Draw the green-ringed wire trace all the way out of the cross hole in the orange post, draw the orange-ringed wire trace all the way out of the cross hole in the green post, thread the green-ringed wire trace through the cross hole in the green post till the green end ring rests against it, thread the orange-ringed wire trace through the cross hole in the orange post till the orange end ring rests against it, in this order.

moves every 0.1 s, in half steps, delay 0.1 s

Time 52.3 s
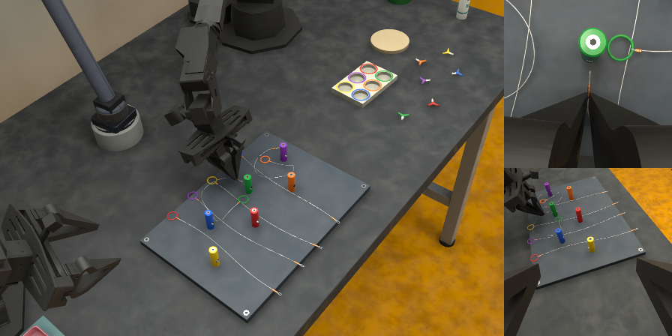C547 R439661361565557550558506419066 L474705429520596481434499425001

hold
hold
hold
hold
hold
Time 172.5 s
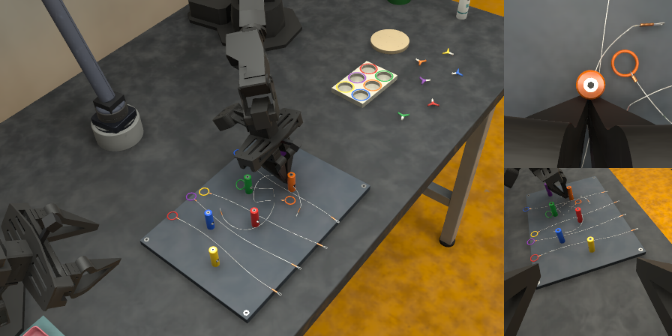C547 R439661361565557550558506419066 L498706426519597484440498420000

hold
hold
hold
hold
hold
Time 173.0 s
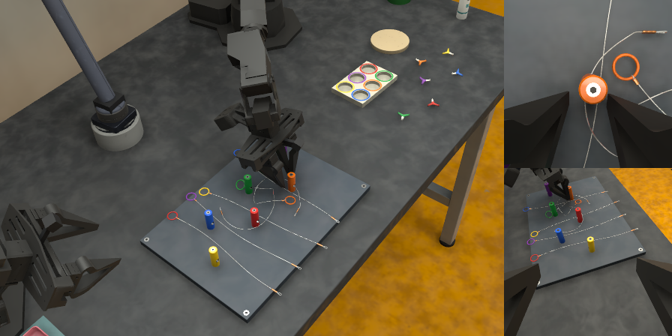C547 R439661361565557550558506419066 L499706426519597483440498420026

L505454482490502501500
L506470485494502506500
L509480484501504514500
L513484485505506524500
L519486483509508533500
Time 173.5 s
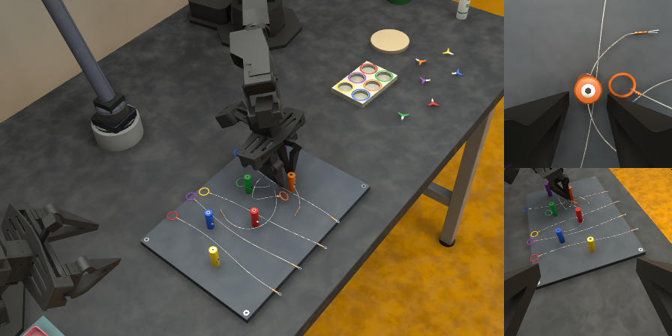C547 R439661361565557550558506419066 L498705425515598484438497422026

L520478481511510538500
L519474479510510543500
L515476478510510543500
L513476477509508544500
L513476477505508544500
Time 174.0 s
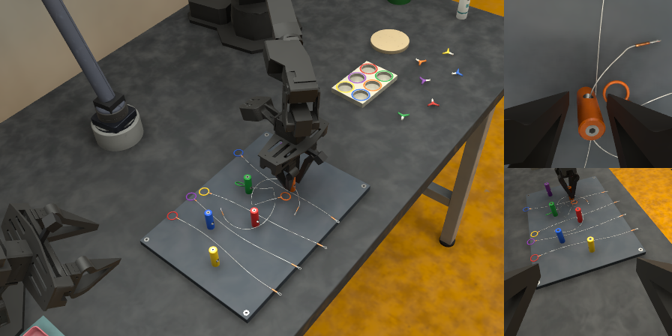C547 R439661361565557550558506419066 L501705424488599495434488425026

L515476478501508542500
L515476481498506536500
L512476484497504526500
hold
hold
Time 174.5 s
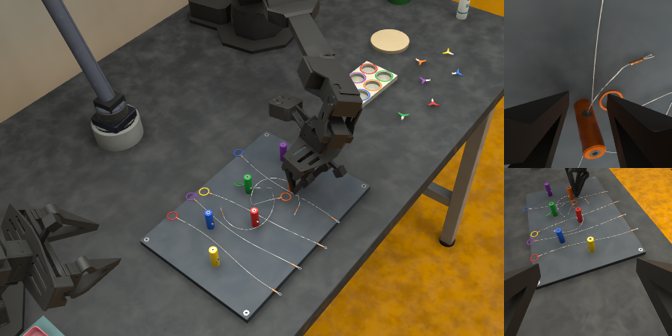C547 R439661361565557550558506419066 L504705422464593500436476427026

hold
L500476491
hold
L502476492493502501474
hold
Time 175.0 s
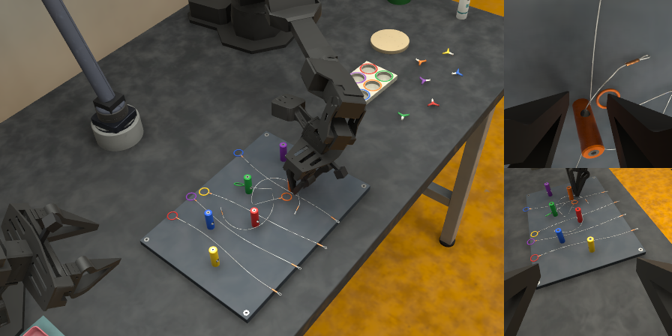C547 R439661361565557550558506419066 L504705421462593501436475427025

hold
hold
hold
hold
hold
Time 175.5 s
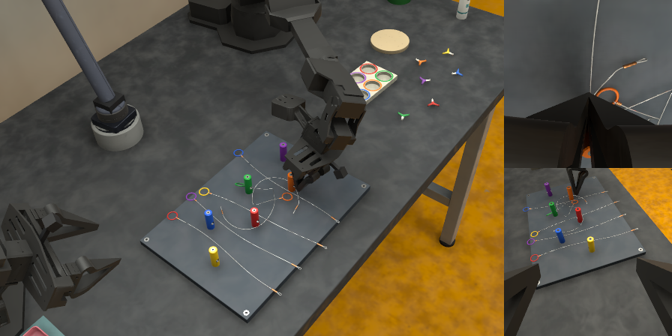C547 R439661361565557550558506419066 L504705421462592501436474428000

hold
hold
hold
hold
hold
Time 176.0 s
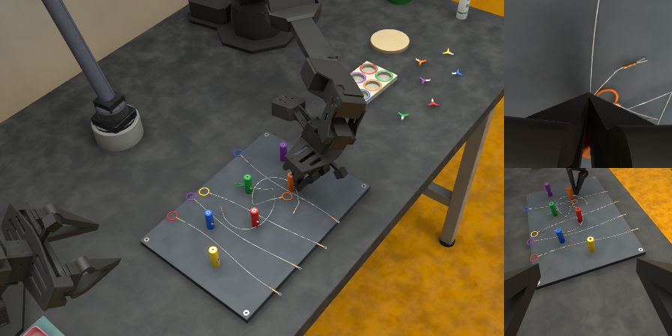C547 R439661361565557550558506419066 L504705421462592501436474428000

hold
hold
hold
hold
hold
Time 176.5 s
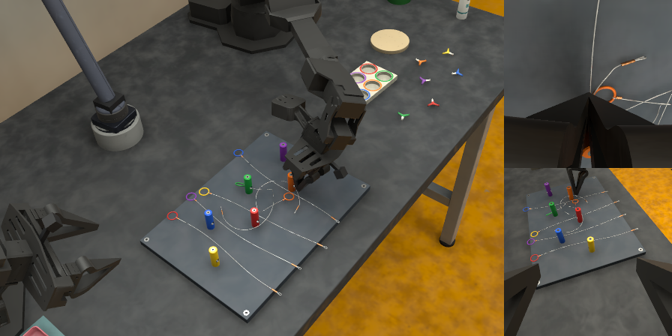C547 R439661361565557550558506419066 L504705421462592501436474428000

hold
hold
hold
hold
hold
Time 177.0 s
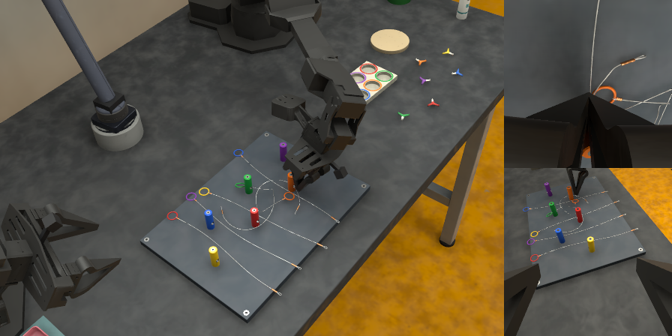C547 R439661361565557550558506419066 L504705421462592501436474428000

hold
hold
hold
hold
hold
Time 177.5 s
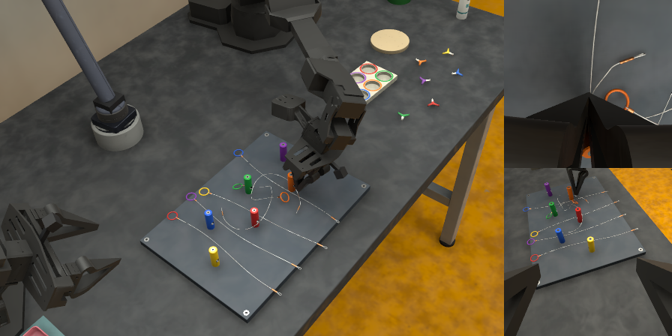C547 R439661361565557550558506419066 L504705421462592501436474428000

hold
hold
hold
hold
hold
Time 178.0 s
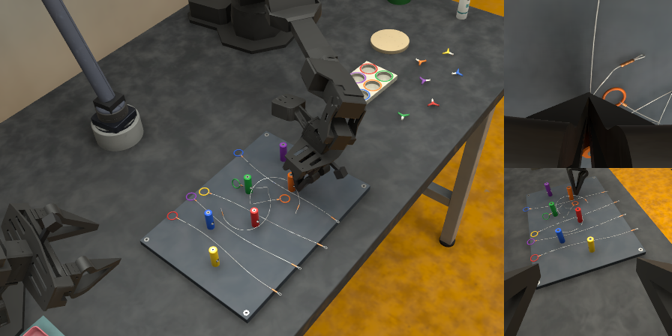C547 R439661361565557550558506419066 L504705421462592501436474428000

hold
hold
hold
hold
hold
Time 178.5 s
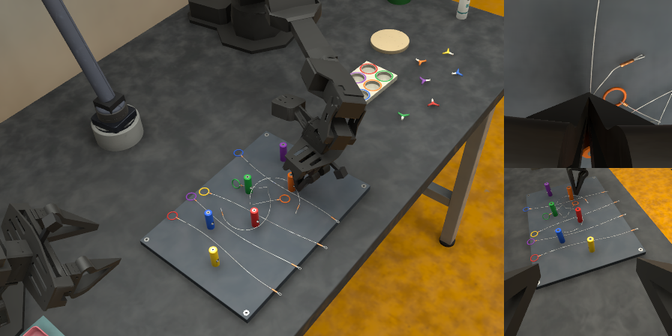C547 R439661361565557550558506419066 L504705421462592501436474428000

hold
hold
hold
hold
hold
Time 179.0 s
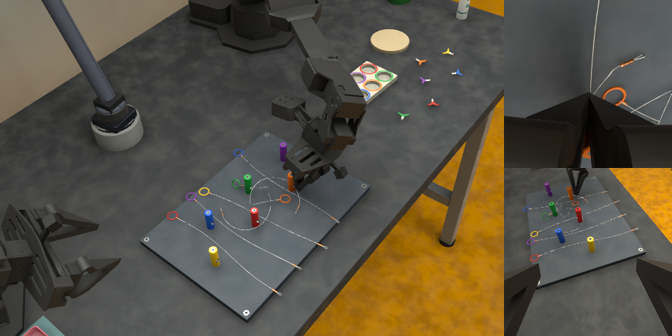C547 R439661361565557550558506419066 L504705421462592501436474428000

hold
hold
hold
hold
hold
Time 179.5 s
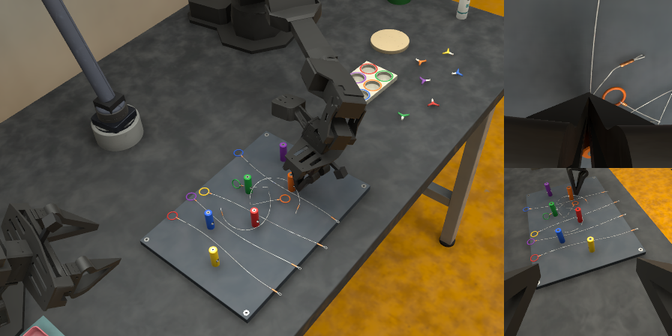C547 R439661361565557550558506419066 L504705421462592501436474428000

hold
hold
hold
hold
hold
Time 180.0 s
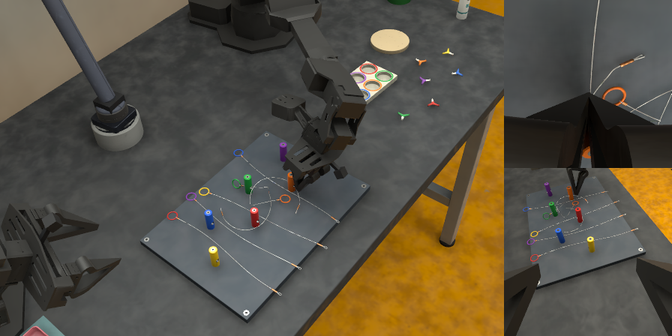C547 R439661361565557550558506419066 L504705421462592501436474428000

hold
hold
hold
hold
L500468491490506497510
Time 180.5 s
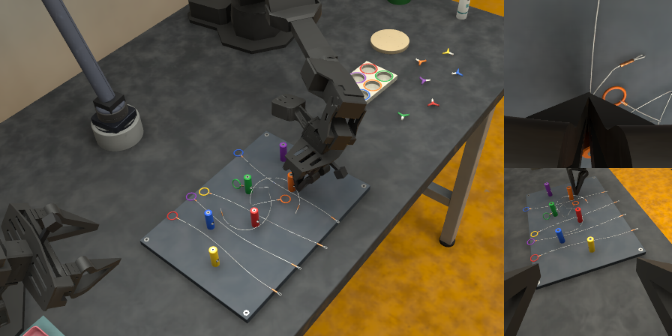C547 R439661361565557550558506419066 L504705421462592501436474428000

L499458490487512495513
L501452487481522494500
L499450481475530491507
L499454477475534484500
L501456470476534477500
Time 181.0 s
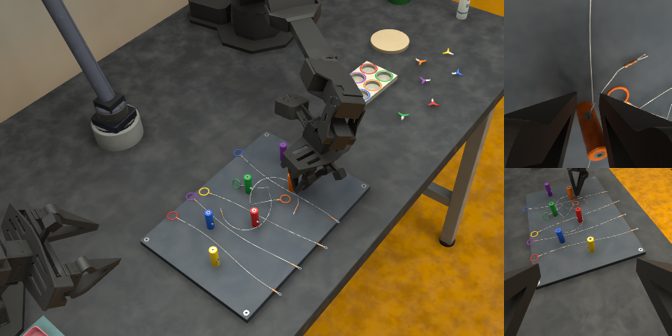C547 R439661361565557550558506419066 L504706421464593501428473437015

L498446467475534472500
L495440468474536469500
L494458474480534470500
L495470481483530472500
L496486486488524480500
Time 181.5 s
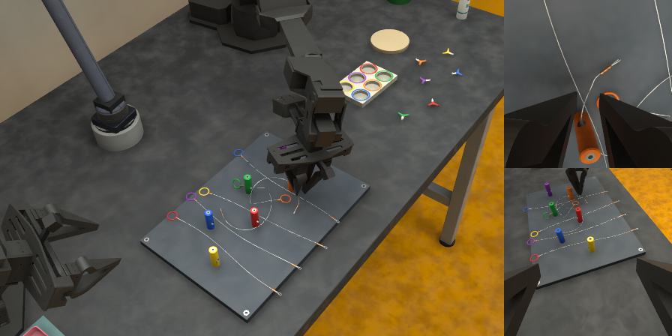C547 R439661361565557550558506419066 L504703418481598498411482458015

L499504490494516485500
L499500493496510491500
L499496493497506494500
L498492492496506495500
hold
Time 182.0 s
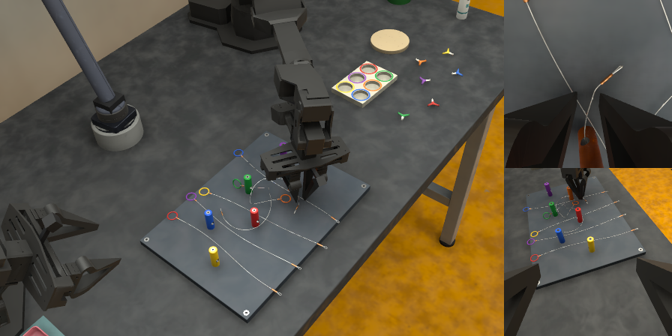C547 R439661361565557550558506419066 L505707417488599499407489466015

hold
hold
L496480491494502499485
hold
hold
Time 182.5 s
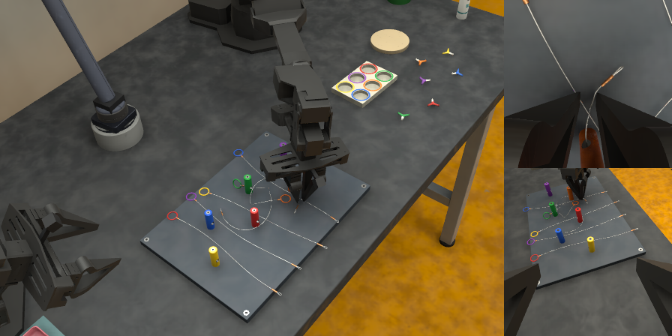C547 R439661361565557550558506419066 L505708417489599499406489467007

hold
hold
hold
hold
hold
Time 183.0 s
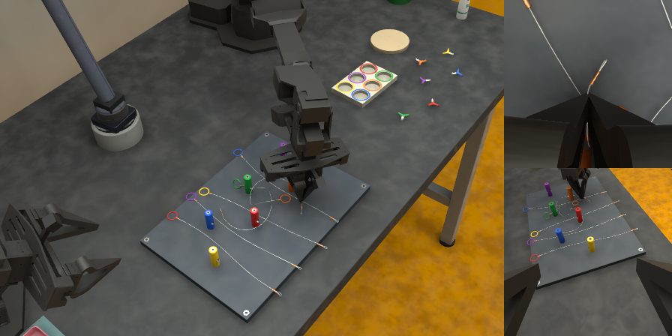C547 R439661361565557550558506419066 L505708417489599498406489467000

hold
hold
hold
hold
hold
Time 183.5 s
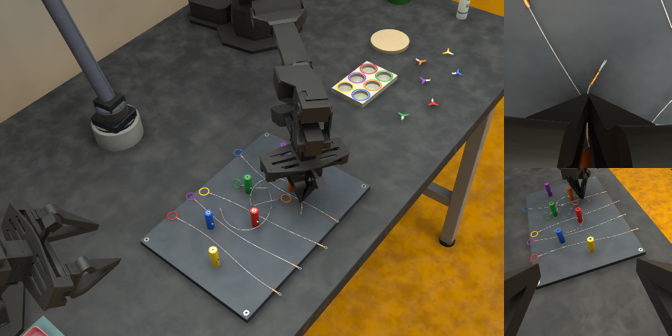C547 R439661361565557550558506419066 L505708417489599499406489467000

hold
hold
hold
hold
hold
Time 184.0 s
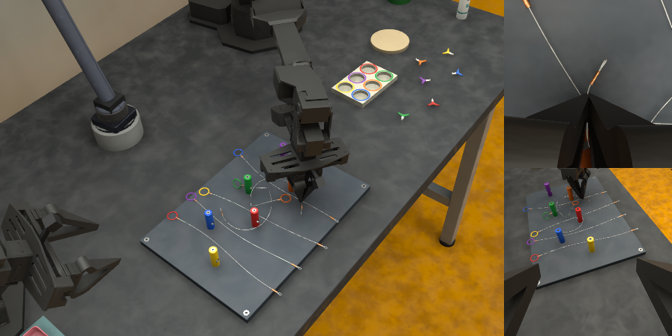C547 R439661361565557550558506419066 L505708417489599499406489467000

hold
hold
hold
hold
hold
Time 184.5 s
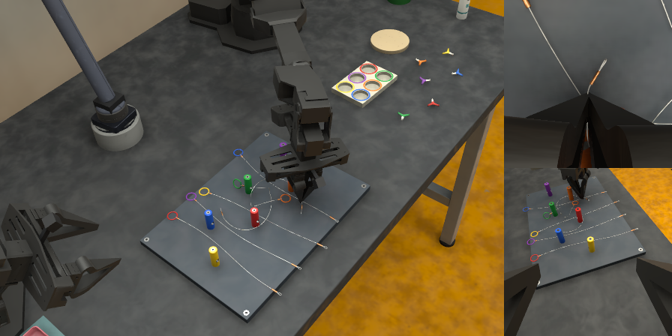C547 R439661361565557550558506419066 L505708417489599499406489467000

hold
L499466490490500497500
L502454485486500492500
L505444480480500486500
L508438474473498483500
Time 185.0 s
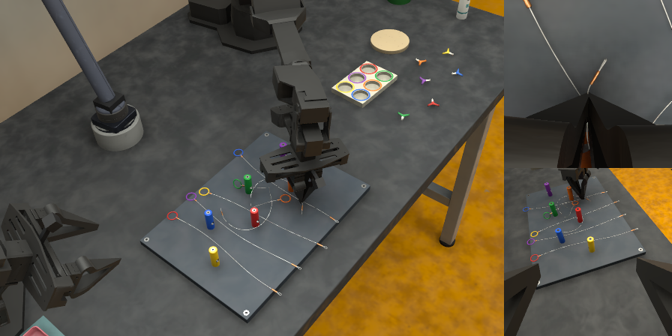C547 R439661361565557550558506419066 L505708416492600497406491467000

L507432467468498480500
L507426463464500478500
L505424459464502478500
L504424456463502479500
L502424455463502484500
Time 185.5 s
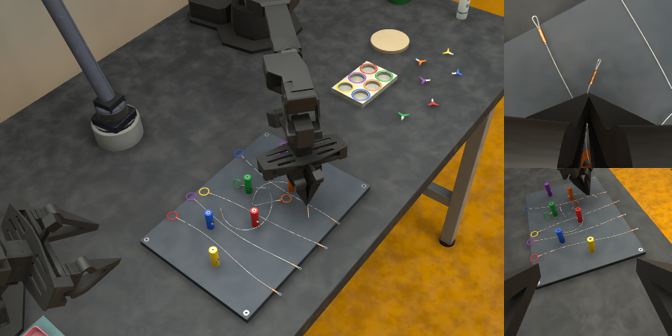C547 R439661361565557550558506419066 L507704412504598482405498468000

L502424455464504487500
L500424454465504489500
L500426454465504489500
L497432452466506490500
L495438451468506491500
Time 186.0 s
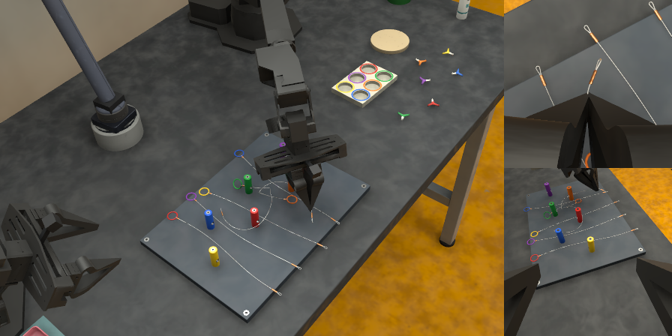C547 R439661361565557550558506419066 L508700404512593466405501470000

L493444450470506492500
L493452448470508492500
L493454450472508493500
L494458453474508492500
L495462460480506495500
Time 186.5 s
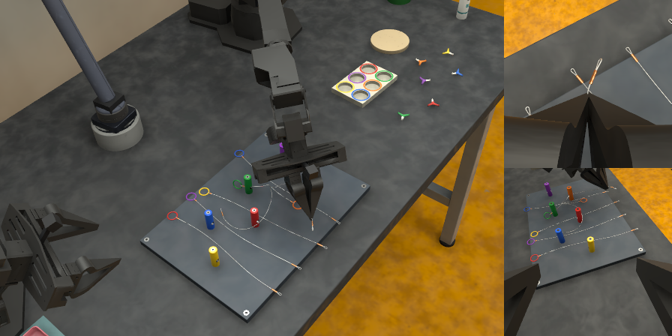C547 R439661361565557550558506419066 L508697397514586452404501473000

L495464468482506495500
hold
hold
hold
hold
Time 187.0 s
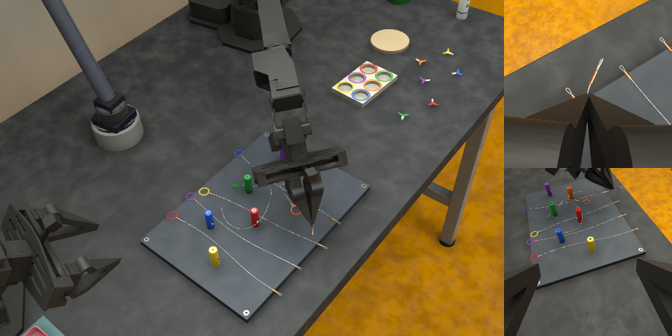C547 R439661361565557550558506419066 L508696393515583447403501475000

hold
hold
hold
hold
hold
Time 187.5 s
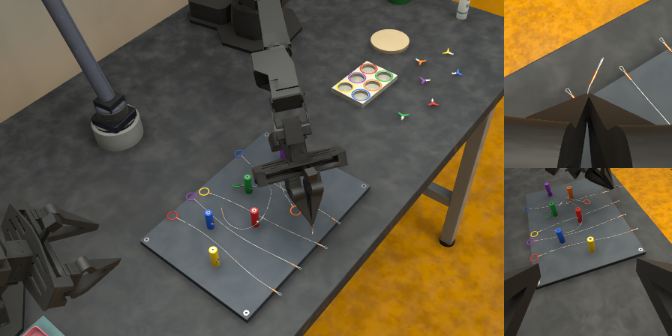C547 R439661361565557550558506419066 L508696393515583447403502475000

hold
hold
hold
L495470488493500501500
L493470487493498501500
L494470485
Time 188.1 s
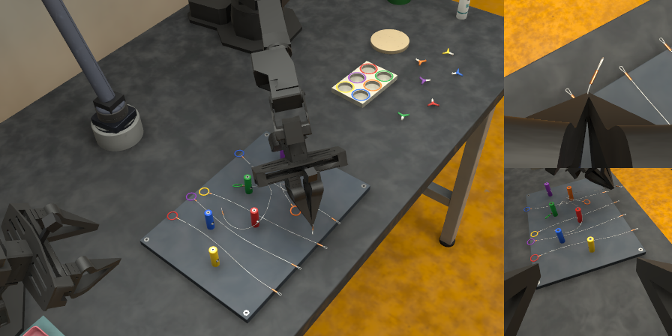C547 R439661361565557550558506419066 L508696393515583447403502475000

L494470483493496501500
L495468481
L497468480493498501500
L503468483493498501500
L507468483491496500500
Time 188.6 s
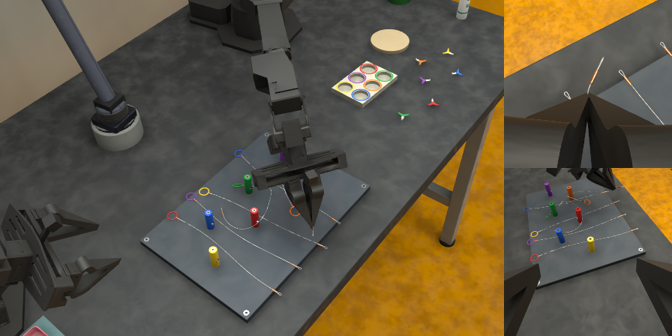C547 R439661361565557550558506419066 L508696392516583447404501473000

L511468485
L515468486491496500500
L517468487491496500500
L518466485491494500500
L518466485
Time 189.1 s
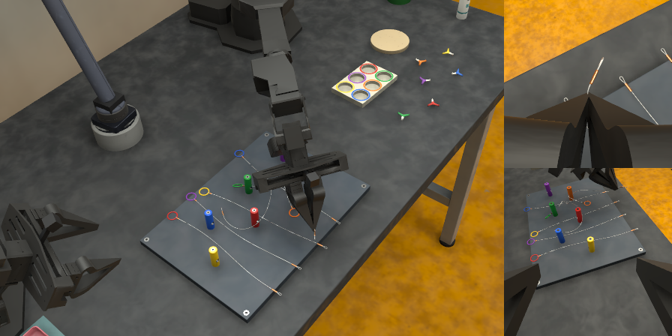C547 R439661361565557550558506419066 L509696391516583446404501472000

L515464486
L515466486492496498500
L517466487
L517468487491494500500
L516468488
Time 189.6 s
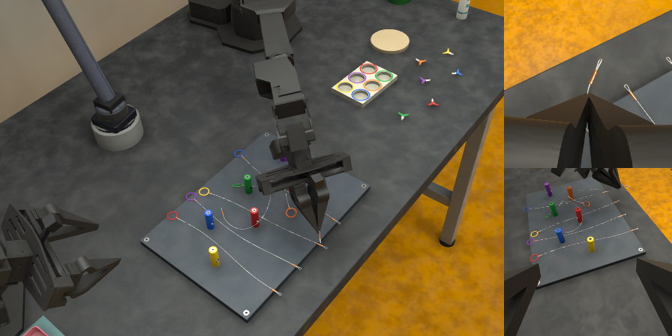C547 R439661361565557550558506419066 L511696389518582446405501470000

L516468488
L516466488489496499500
L516466488
L516464488489496499500
L516458493489496499500
